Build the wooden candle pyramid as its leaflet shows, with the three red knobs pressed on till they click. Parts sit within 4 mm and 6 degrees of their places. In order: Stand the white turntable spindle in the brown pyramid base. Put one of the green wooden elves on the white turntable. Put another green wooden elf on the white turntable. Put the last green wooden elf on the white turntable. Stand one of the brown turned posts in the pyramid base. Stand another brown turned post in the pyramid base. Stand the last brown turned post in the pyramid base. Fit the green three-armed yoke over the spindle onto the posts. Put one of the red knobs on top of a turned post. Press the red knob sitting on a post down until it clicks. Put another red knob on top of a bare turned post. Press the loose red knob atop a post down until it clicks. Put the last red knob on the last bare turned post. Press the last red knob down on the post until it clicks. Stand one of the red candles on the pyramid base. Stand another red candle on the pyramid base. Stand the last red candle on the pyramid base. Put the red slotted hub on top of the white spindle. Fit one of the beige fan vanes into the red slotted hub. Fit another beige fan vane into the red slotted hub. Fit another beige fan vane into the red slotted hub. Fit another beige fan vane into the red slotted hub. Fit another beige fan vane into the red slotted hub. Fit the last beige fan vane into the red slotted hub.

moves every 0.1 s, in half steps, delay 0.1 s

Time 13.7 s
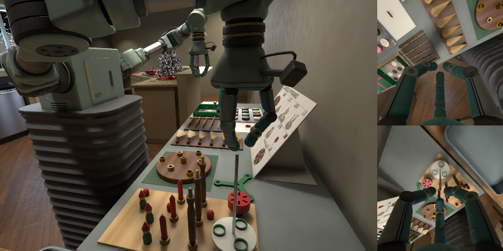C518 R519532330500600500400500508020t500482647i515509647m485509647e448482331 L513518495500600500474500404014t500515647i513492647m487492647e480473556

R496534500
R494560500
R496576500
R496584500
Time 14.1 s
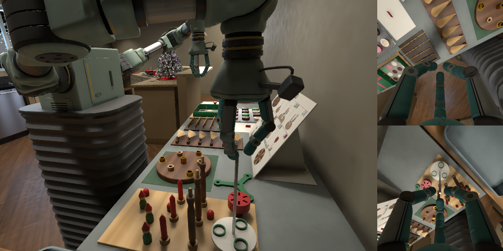C518 R519540330500600499400500508020t500482647i515509647m485509647e448486330 L513518495500600500474500403014t500515647i513492647m487492647e480473556

R498584500
R496572500
R496556500
R496532502
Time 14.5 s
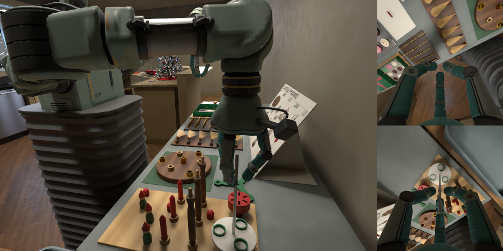C518 R519552329500600499400500508020t500482647i515509647m485509647e448494328 L513518495500600500474500404014t500515647i513492647m487492647e480473556

hold
hold
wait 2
R498498500
hold
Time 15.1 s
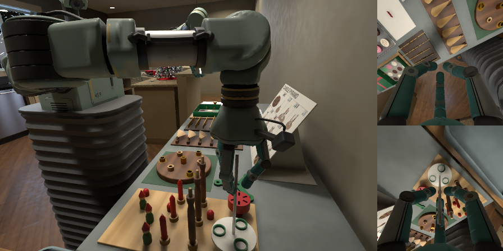C518 R519554329500600499400500508020t500482647i515509647m485509647e447495327 L513518495500600500474500403014t500515647i513492647m487492647e480473556

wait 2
Rt500505500i496498500m504498500
Ri495498500m505498500
Rt500505500i495497500m505497500
Rt500506500i495497500m505497500
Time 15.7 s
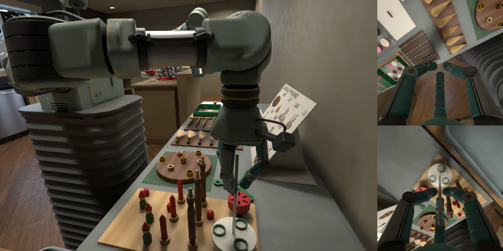C518 R519554329500600499400500508011t500486647i512507647m488507647e448495328 L513518495500600500474500403014t500515647i513492647m487492647e480473556

Rt500505500i495497500m505497500
Rt500505500i495497500m505497500
Rt500506500i495497500m505497500
Rt500504498i495497497m505497497
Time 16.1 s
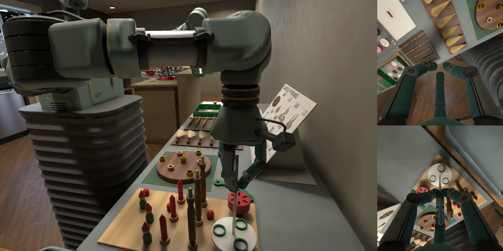C518 R519554329500600499400500508003t500491648i508505648m492505648e448495328 L513518495500600500474500403014t500515647i513492647m487492647e480473556

Rt500507495i490494493m510494493
Rt500511493i485491489m515491489
Ri486492490m514492490
R498494502
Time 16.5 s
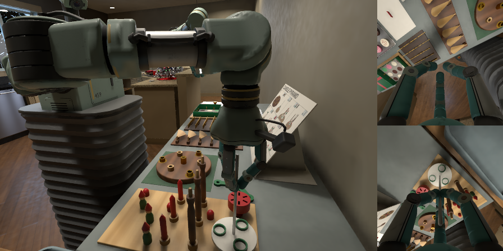C518 R519554329500600499400500508000t500492647i507504647m493504647e448495328 L513518495500600500474500403014t500515647i513492647m487492647e480473556

R496490502i487493491
R496480504
R496466506
R498448512
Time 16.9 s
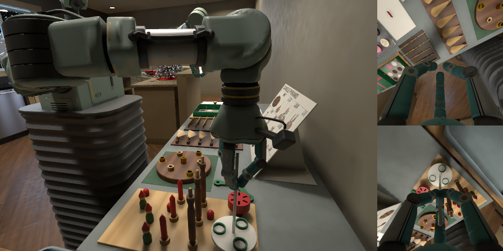C518 R519552330500600499400500508000t500492646i507504646m493504646e447494328 L513518495500600500474500404014t500515647i513492647m487492647e480473556

R503434524
R506424544
R511426566
R514436592
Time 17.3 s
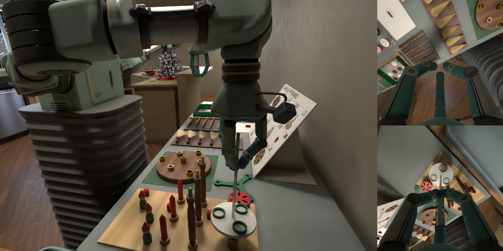C518 R520542335500600499400500508000t500492646i507504646m493504646e449488330 L513518495500600500474500403014t500515647i513492647m487492647e480473556

R518450613
R517468629
R515482642
R508494648502500500500
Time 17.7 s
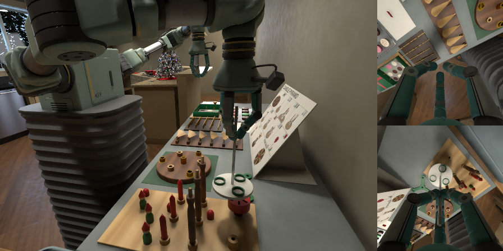C518 R523536353500600499400500508000t500492646i507504646m493504646e454484337 L513518495500600500474500403014t500515647i513492647m487492647e480473556

R496500648
R480502647
R463502642
R445502636
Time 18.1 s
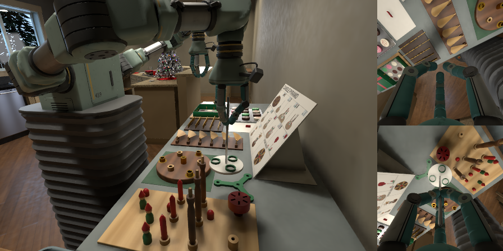C518 R521537377500600500400500508000t500492646i507504646m493504646e459484343 L513518495500600500474500404014t500515647i513492647m487492647e480473556

R429502631e519518519
R415504623
R406504614
R402506604
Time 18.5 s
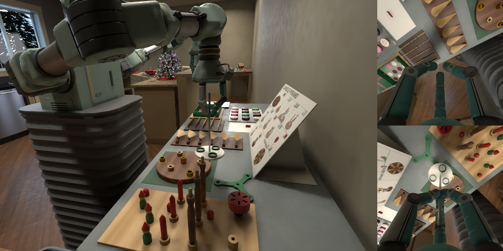C518 R510537397500600500400500508000t500492646i507504646m493504646e461486346 L513518495500600500474500404014t500515647i513492647m487492647e480473556

R404508596
R413512581
R426516565
R444516546
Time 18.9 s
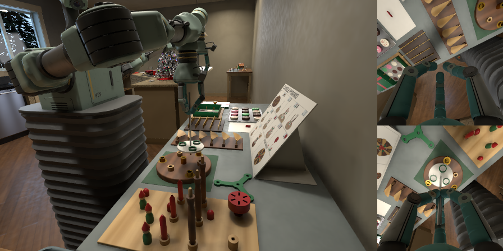C518 R496539410500600500400500508000t500492646i507504646m493504646e464488348 L513518495500600500474499403014t500515647i513492647m487492647e480473556

R461516532
R477512517
R486508509
hold
